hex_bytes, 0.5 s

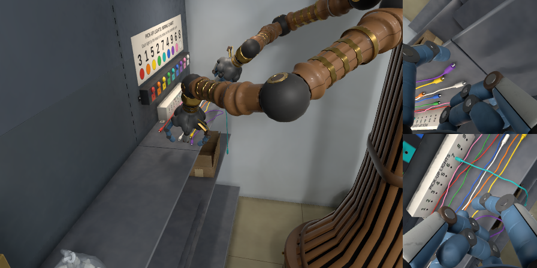R 40 497 1435, -55 68 48, 60 72 -34, 0, tips 0 25 139, 17 0 179, 0 -23 92, -16 0 179. L -91 604 1054, -16 93 32, -12 30 -95, 0, tips 0 -25 137, 55 0 179, 0 22 89, -55 0 179. Base. Camera 1641, -2 48 88, 100 5 0

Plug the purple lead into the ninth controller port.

7FC8007FE800800800FFF8008008008008008008008037F48008008008686718847EC7E3786FFF800800800800800800800800800800800800800800800
